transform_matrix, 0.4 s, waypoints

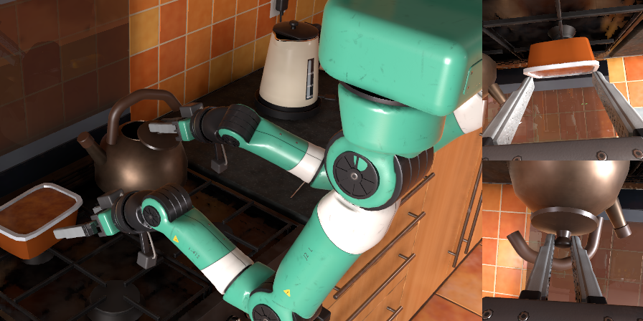R 599 -73 183, 90 -14 -40, 15 99 0, 21. L 534 200 119, 84 0 -54, 0 100 0, 80. Base. Camera -312 904 920, 50 -69 -52, -78 -62 7
right matrix: -0.401 0.148 0.904 0.599 0.058 0.989 -0.136 -0.073 -0.914 -0.002 -0.405 0.183; gripper: 0.021
left matrix: -0.540 0.000 0.841 0.534 0.000 1.000 0.000 0.200 -0.841 0.000 -0.540 0.119; gripper: 0.080
base: 0.000 0.000 0.000

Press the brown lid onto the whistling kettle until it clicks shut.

right matrix: -0.542 0.010 0.841 0.641 0.007 1.000 -0.008 -0.082 -0.841 0.001 -0.542 0.181; gripper: 0.000
left matrix: -0.540 0.000 0.842 0.534 0.000 1.000 0.000 0.200 -0.842 0.000 -0.540 0.119
